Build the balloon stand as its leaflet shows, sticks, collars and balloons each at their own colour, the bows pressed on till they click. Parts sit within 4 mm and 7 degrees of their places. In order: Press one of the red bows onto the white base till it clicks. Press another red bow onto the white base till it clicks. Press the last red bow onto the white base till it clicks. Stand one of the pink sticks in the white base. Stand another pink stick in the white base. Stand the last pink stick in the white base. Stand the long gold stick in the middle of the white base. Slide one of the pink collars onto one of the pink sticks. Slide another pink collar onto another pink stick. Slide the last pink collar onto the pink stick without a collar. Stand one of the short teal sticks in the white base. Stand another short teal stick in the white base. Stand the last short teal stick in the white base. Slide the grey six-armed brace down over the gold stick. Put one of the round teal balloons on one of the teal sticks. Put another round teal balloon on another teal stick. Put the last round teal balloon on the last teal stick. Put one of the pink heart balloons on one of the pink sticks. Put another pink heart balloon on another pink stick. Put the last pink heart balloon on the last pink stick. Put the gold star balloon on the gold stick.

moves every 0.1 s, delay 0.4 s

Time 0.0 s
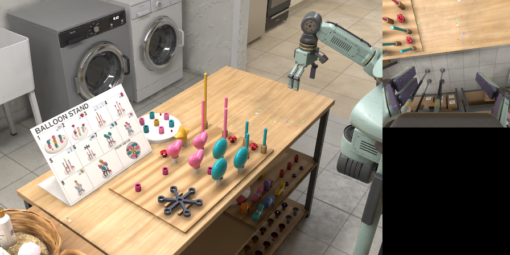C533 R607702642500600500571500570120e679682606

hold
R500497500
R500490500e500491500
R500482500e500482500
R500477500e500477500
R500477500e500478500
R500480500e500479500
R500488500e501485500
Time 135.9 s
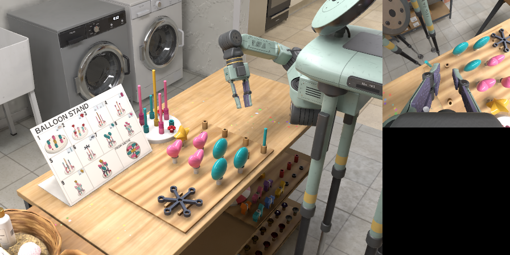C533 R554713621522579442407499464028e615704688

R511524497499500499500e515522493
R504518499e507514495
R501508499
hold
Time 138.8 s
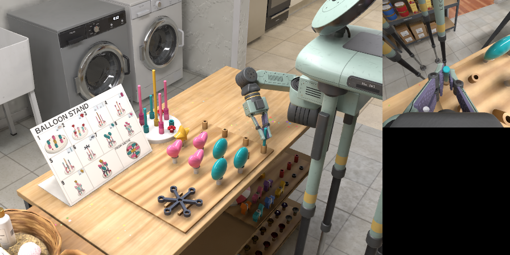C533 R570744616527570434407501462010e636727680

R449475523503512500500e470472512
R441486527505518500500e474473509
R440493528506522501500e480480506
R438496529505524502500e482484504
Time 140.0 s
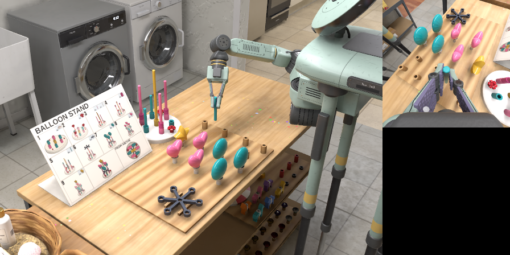C533 R516722641485577438403500523010e609700689

R455512522496515502500e479507500
R463517518498509502500e478510500
R473520513499505501500e483509499
R485523508e491510500
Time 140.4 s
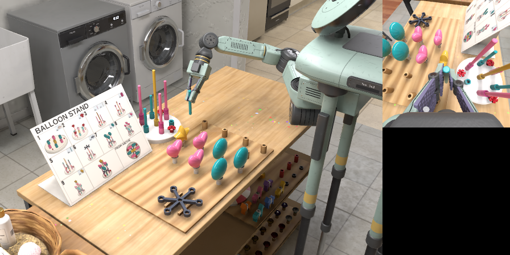C533 R491722653464573442415500552010e599700689

R494518504
R498507502
hold
hold
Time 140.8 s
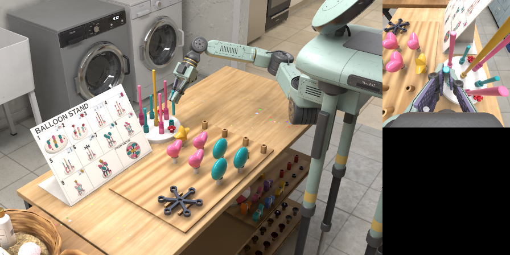C533 R477729659457571444421501561010e592704689

hold
R500503501
R500507501
R500511501
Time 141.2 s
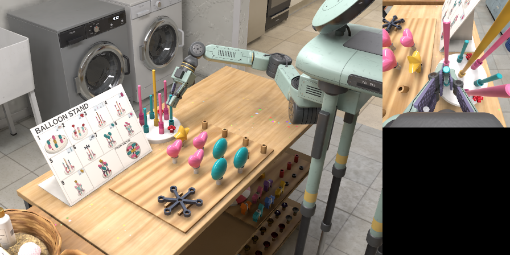C533 R476732660456571444421500562010e592705689

R500512501
R500514500
R500516500
R500514501
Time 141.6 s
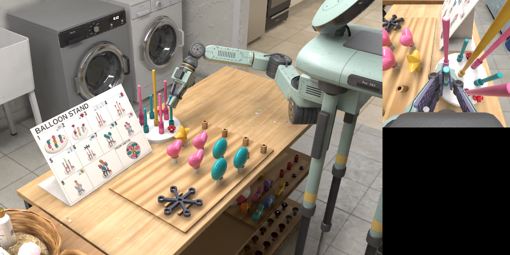C533 R476734660456571444421500562010e592706689

R500511501e501502500
hold
R500503501
hold
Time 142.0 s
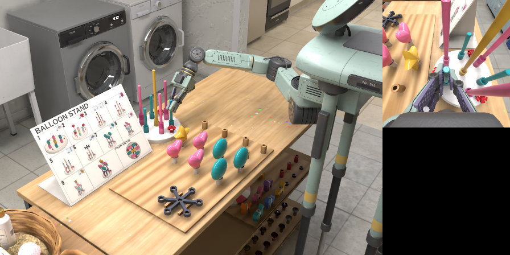C533 R476739660456571444421500562010e592710689

hold
R500500500501500500529
hold
hold
R500500500
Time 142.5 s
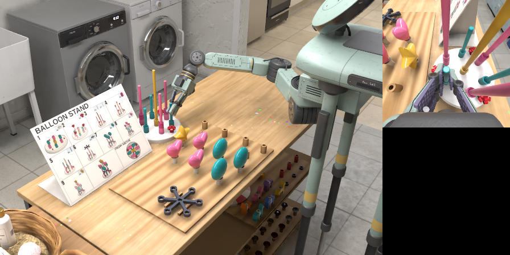C533 R476742660456570444421500562010e592710689

hold
hold
hold
hold
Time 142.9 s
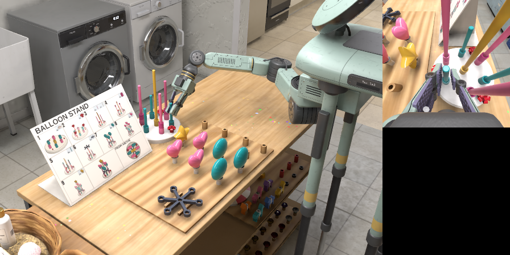C533 R476742660456571445421500562027e592710689

R500494500
R500484500
R500471500
R500462499e498480499
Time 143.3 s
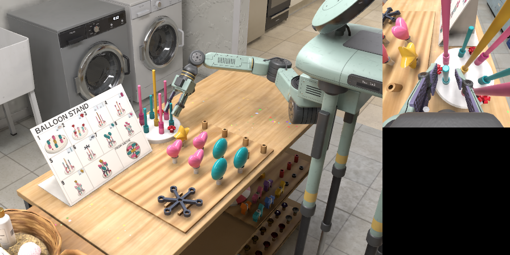C533 R476742660456571445421500562039e592710689

R505460490e502477500
R514465473500501498500e512477500
R522476457500504495500e516472499
R527491448501507490500e519471498
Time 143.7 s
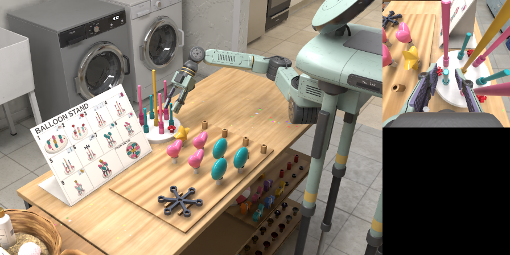C533 R476733660456571445421500562039e592705689

R529502445502510487500e514464495
R530508444503512485500e508459492
R529511444503513484500e501456489
R527512442503514484500e490466490
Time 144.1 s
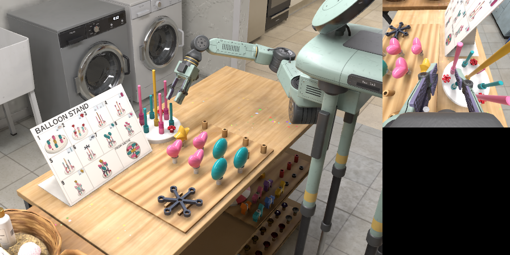C533 R483721648458573447424503565039e597694688

R524511442504514484500e476479492
R521511440504514485500e461494494
R517511441505515486500e449499492
R514511439505516487500e438500487
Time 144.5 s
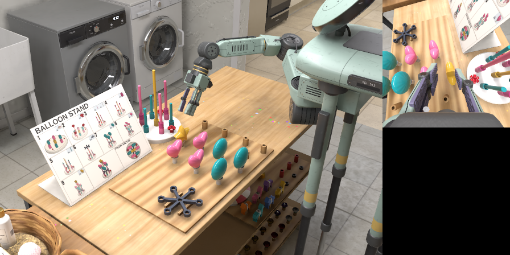C533 R495724625466584458439514578039e598677685

R510510439506516487500e428500478
R507511437507516487500e421501469
R503511439507516489500e421504458
R501510439507517490500e423507448
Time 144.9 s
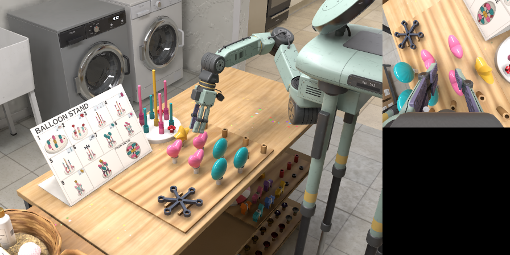C533 R503729600476592470460519590039e579674681

R499510438507517490500e429506439
R498512439508517490500e439501433
R498514442507515492500e448509434
R498516449506511495500e461512443
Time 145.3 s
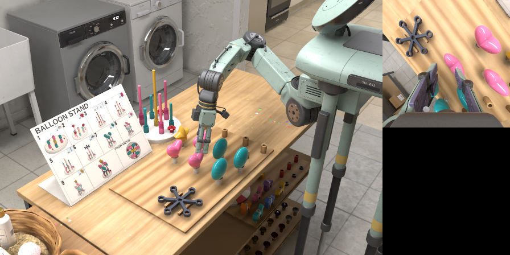C533 R506733574487598484485514598039e546676664

R498520458504507497500e473510453
R498522468502504499500
R499523478
R499521488
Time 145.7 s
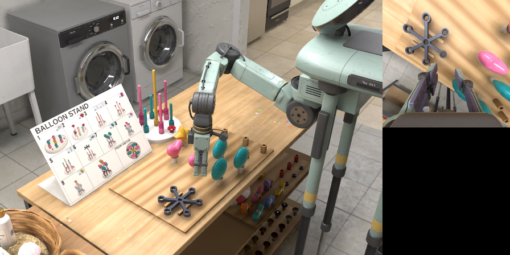C533 R505739550498600497509503600039e524679637

R499516495499500500500
R500508498
hold
hold
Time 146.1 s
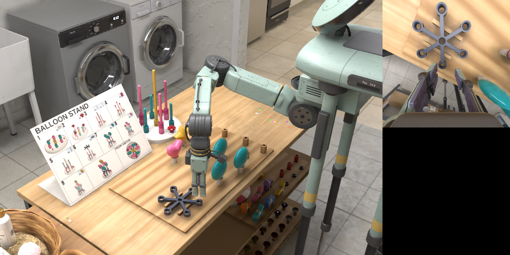C533 R505748538500600501514499599039e518683626

hold
R499511500
R498521500e498508500
R499523500499500500500e498509500
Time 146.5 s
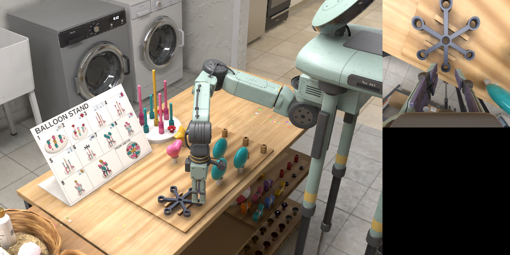C533 R504751537500600500514500599039e518684626

R499516500
R500509500
hold
hold
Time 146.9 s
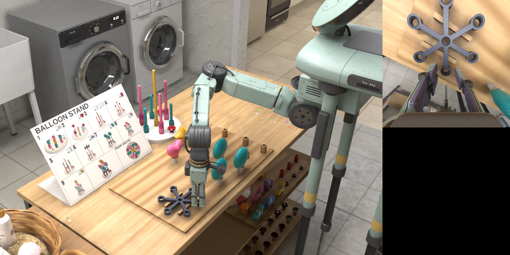C533 R504757537500600500514500599040e517687626

hold
R500500500500500500461
hold
hold
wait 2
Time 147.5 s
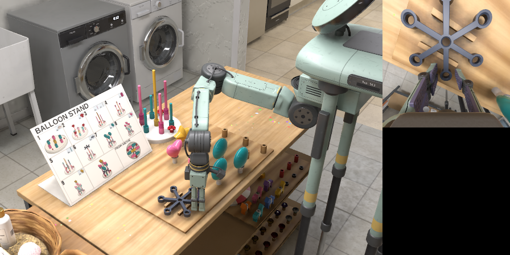C533 R504759537500600499514501599040e517688626

hold
hold
hold
hold
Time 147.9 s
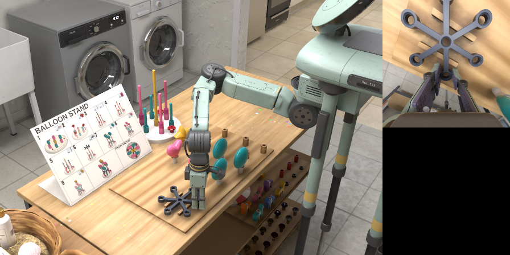C533 R504759537500600499514501599023e517688626

hold
R500494501
R499484501
R497473506
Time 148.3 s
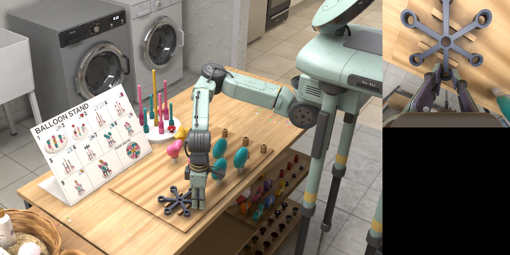C533 R504759537500600499514501599022e517688626

R495466513e509481512
R491462525
R487461535
R484463544
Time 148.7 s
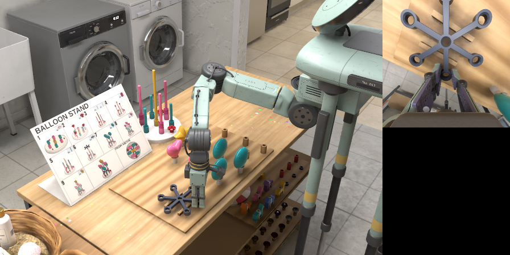C533 R504755537500600499514501599022e518686627

R483465548
R482468551501500500500e523489531
R481469551e523489528
R480469553e523491526
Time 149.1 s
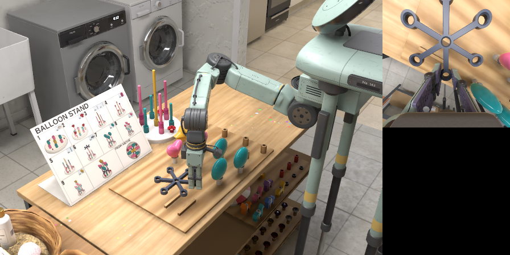C533 R499740548500600499514501599022e525679638

R481470552e521494523
R481470552e520494520
R481470552e518493516
R481470552e516493513
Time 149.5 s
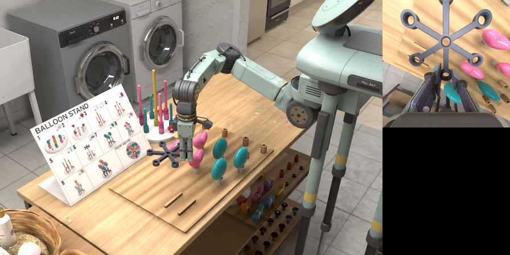C533 R492726570500600499514501599022e534675651

R481470552e514493510
R481470552e512492507
R482471550e509491504
R482471548e506491501
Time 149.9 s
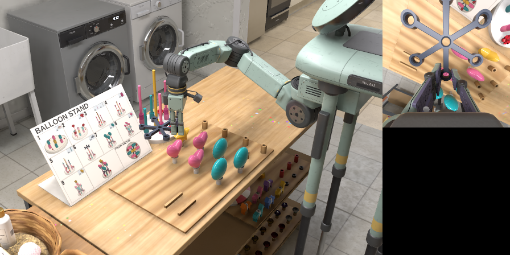C533 R484713591500600499514501599022e542673659

R483473545e504491498
R485477540
R487481533
R490485527
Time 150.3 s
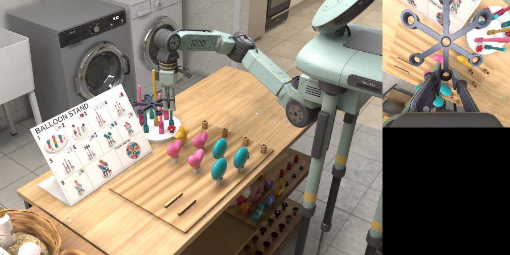C533 R476701612500600499514501599022e546670661

R492489520
R494492514
hold
hold
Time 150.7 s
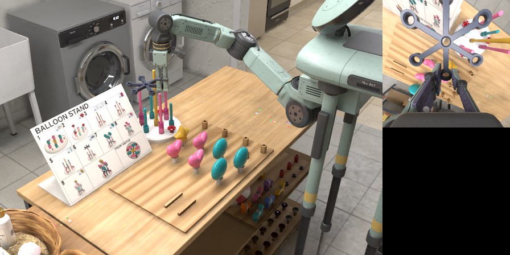C533 R470692628500600499514501599022e546668659

hold
hold
R503500513
R507501526e512500511
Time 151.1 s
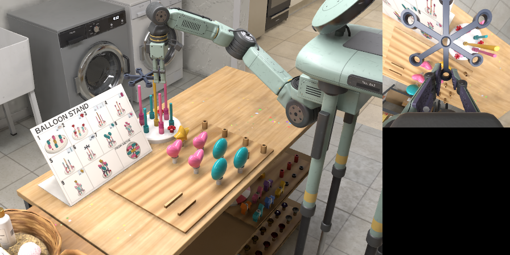C533 R468689633500600500514500599022e546667659

R511501539e518501516
R513501544e519503517
R512501542e518504515
R510502536e514502511
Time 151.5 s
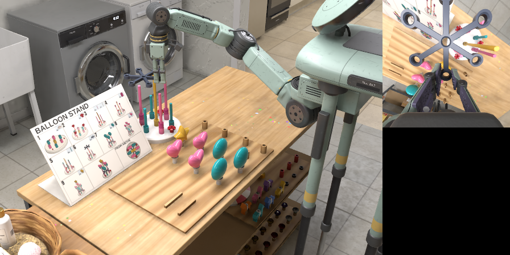C533 R469689636500600500514500599022e548667661

R508501527
R506500518501500500500
R502500508
hold
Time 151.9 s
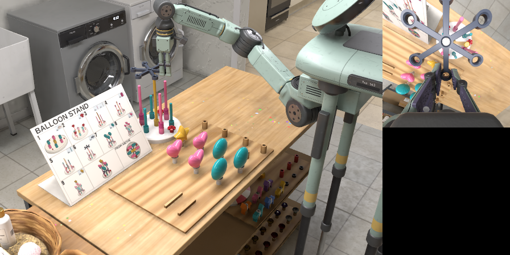C533 R474690653500600499514501599022e555668667

R500500500
hold
hold
R500502501
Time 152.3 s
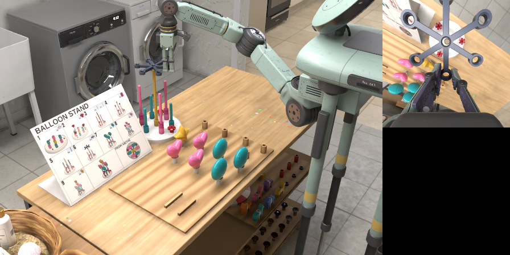C533 R476690659500600500514500599022e557669668

R500506501
R500509501
R500512500
R500520500
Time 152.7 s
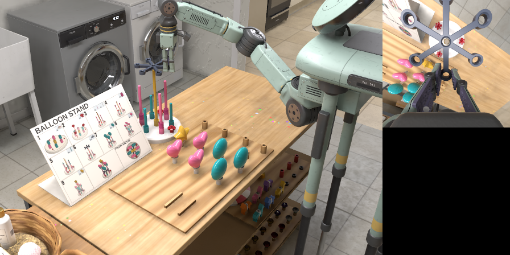C533 R476690659500600500514500599022e557669668

R500529500
R500536500e507517511
R500537500e510511510
R500530500e510502506
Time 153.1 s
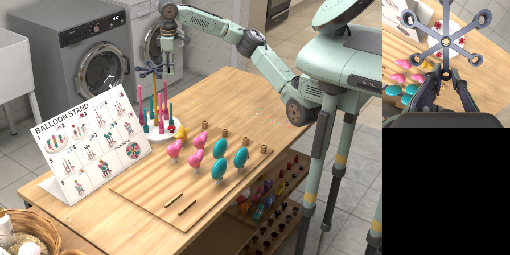C533 R476696660500600500514500599022e558672670

R500522500e508500504
R500524500
R500530501
R500535501
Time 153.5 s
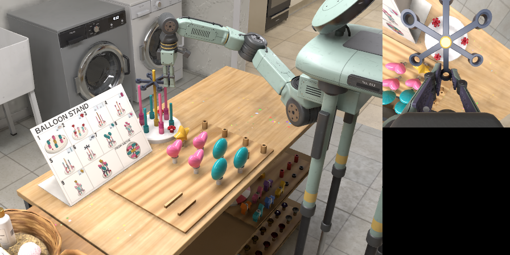C533 R476710660500600500514500599022e561676674

R500536500
R500530500e505514506
R500522500e504509504
R500523500e504510504
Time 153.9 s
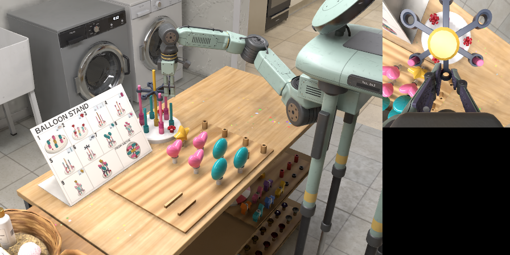C533 R476722660500600500514500599022e562682677

R500528500e502514504
R500529500e502514504
R500527500e501513503
R500519500
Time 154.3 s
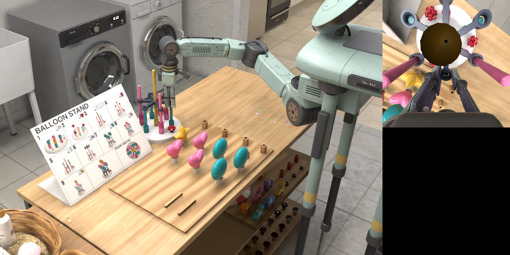C533 R476733660500600500514500599022e563687679

R500512500
R500505500
hold
hold
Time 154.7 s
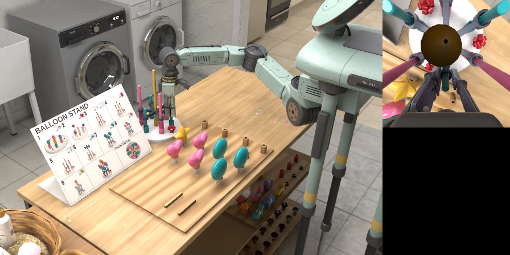C533 R476744660500600500514500599022e563692680

R500500500500501500532
hold
hold
hold
hold
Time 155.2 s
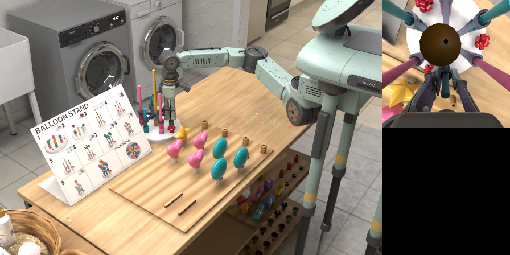C533 R476746660500600500514500599022e564693680

hold
hold
hold
R500494500
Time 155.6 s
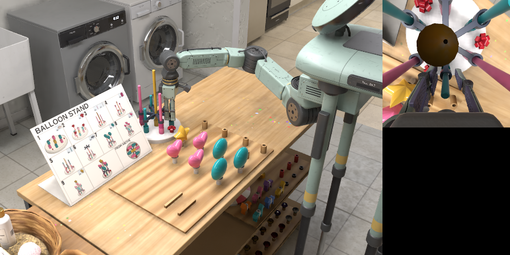C533 R476746660500600500515500599048e564693680

R500483500
R500469500
R500459500e499478495
R505454494500499500500e501475495
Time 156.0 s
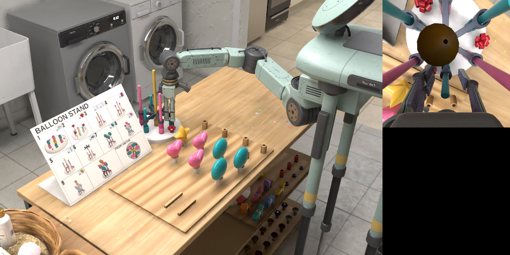C533 R476745660500600500515500599054e564693680

R513452483500497500500e506475496
R524461471500491500500e510481499
R533476459500481500500e515488503
R538490452500475500500e515496505
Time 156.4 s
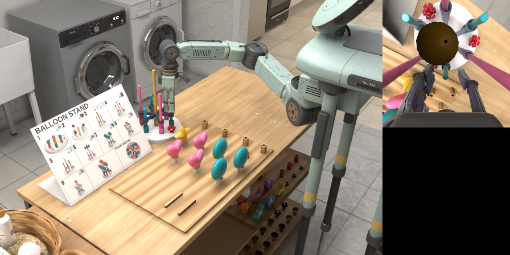C533 R476729659500600500514500599054e563685678

R540498449500472499500e512501505
R541502450500471499500e508504504
R540503449499470499500e508496502
R540504450499471499500e508488499
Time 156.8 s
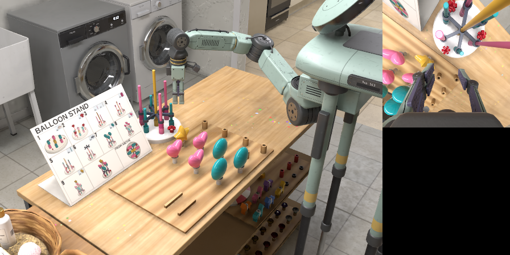C533 R489718644499600500491499600054e569679679

R540504449499471499500e501491497
R539507451499473498500e493500497
R535511455499475499500e487506497
R530515463499481499500e486507497
